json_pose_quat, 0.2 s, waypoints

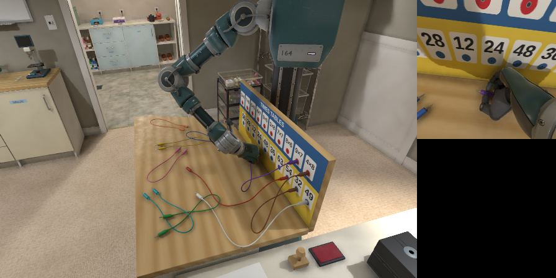R 77 -132 13, -48 -15 -86, -29 96 0, 4, tips 17 32 107, 18 60 107, 6 44 72, -10 41 64, -22 40 57. Base. Camera 963 -49 689, -80 -24 -55, -26 96 -4
{"arm": {"position": [0.077, -0.132, 0.013], "rotation": [0.259, 0.142, -0.955, 0.039], "gripper": 0.004, "thumb": [0.017, 0.032, 0.107], "index": [0.018, 0.060, 0.107], "middle": [0.006, 0.044, 0.072], "ring": [-0.010, 0.041, 0.064], "little": [-0.022, 0.040, 0.057]}, "base": [0.000, 0.000, 0.000]}

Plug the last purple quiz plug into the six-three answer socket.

{"arm": {"position": [0.078, -0.139, 0.030], "rotation": [0.260, 0.142, -0.954, 0.038], "gripper": 0.012, "thumb": [0.018, 0.028, 0.107], "index": [0.017, 0.066, 0.108], "middle": [0.006, 0.044, 0.074], "ring": [-0.010, 0.040, 0.065]}}
